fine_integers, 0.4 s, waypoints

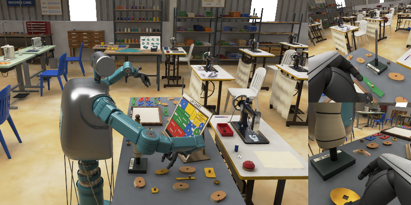R 368 -375 55, -58 0 -82, -2 100 1, 38, tips 15 10 125, 15 83 125, 6 44 74. L 539 371 282, 45 -34 -82, -64 -76 -3, 18, tips 15 -24 124, 15 -70 125, 7 -43 74. Base. Camera -161 -1551 854, 34 88 -33, 93 -36 1
36805,-37476,5465,236,-25274,-39,3771,1536,1032,12464,1516,8252,12536,612,4354,7390,53858,37112,28243,26662,-9906,8469,1786,1544,-2396,12395,1521,-7018,12523,653,-4347,7386,0,0,0

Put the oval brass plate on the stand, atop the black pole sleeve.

34836,-37907,2825,130,-25282,-82,3728,1541,956,12465,1524,8239,12538,611,4284,7446,53837,37101,28258,26663,-9907,8471,1785,1540,-2397,12391,1506,-7008,12522,650,-4356,7406,0,19,0
